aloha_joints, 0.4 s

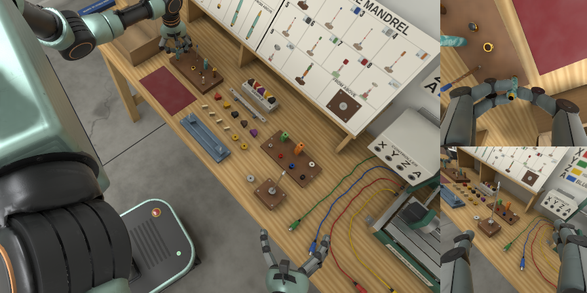R joints -41 58 102 -14 25 119, 408 -351 194, 75 55 -36, 66 -65 38, 126, tips 0 -75 146, 12 74 147, -12 74 147. L joints 17 23 68 21 -83 -28, 506 426 66, 5 2 -100, -94 33 -4, 5, tips 0 12 129, 12 -10 130, -12 -10 130. Torso joints 931. Base. Camera 170 -336 927, 27 35 -90, 84 -54 4
[0.295, 0.404, 1.185, 0.370, -1.451, -0.482, 0.04, 0.000, 0.012, 0.129, 0.012, -0.010, 0.130, -0.012, -0.010, 0.130, -0.716, 1.010, 1.778, -0.252, 0.430, 2.079, 1.00, 0.000, -0.075, 0.146, 0.012, 0.074, 0.147, -0.012, 0.074, 0.147, 0.931, 0.000, 0.000, 0.000]

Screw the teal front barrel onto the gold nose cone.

[0.284, 0.397, 1.217, 0.342, -1.468, -0.065, 0.00, 0.000, 0.009, 0.129, 0.012, -0.007, 0.129, -0.012, -0.008, 0.130, -0.719, 1.011, 1.779, -0.245, 0.431, 2.072, 1.00, 0.000, -0.075, 0.146, 0.012, 0.074, 0.147, -0.012, 0.074, 0.147, 0.931, 0.000, 0.000, 0.000]
